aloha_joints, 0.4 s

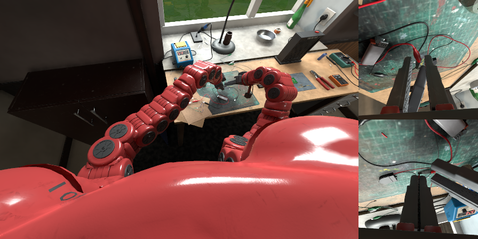R joints 24 13 27 24 82 -33 0, 608 -398 34, 58 22 -79, 1 96 28, 1. L joints -3 25 -26 5 -1 -22 -38, 599 -363 30, 24 -57 -78, 97 9 23, 20. Torso joints 507. Camera 146 -14 592, 44 -8 -89, -18 -98 0
[-0.050, 0.445, -0.458, 0.095, -0.012, -0.384, -0.668, 0.25, 0.421, 0.229, 0.480, 0.420, 1.438, -0.582, -0.007, 0.01, 0.507]

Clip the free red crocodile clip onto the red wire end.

[0.057, 0.422, -0.506, 0.156, -0.057, -0.466, -0.665, 0.25, 0.416, 0.220, 0.478, 0.418, 1.426, -0.573, -0.024, 0.00, 0.507]
